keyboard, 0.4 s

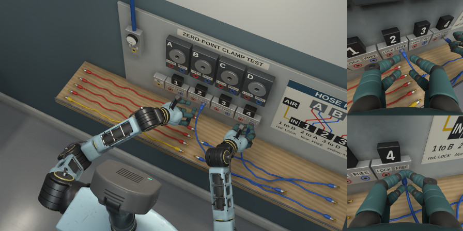R 302 1415 817, 57 42 71, 78 0 -62, 0, tips 19 -2 131, 19 6 133, -19 11 133, -19 -6 132. L 84 1384 886, 67 53 52, 62 0 -79, 16, tips 19 17 131, 19 -16 131, -19 -16 131, -19 17 131. Base. Camera 1559, 2 85 53, 100 -2 0

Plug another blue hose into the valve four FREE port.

R> d7 f2 w12
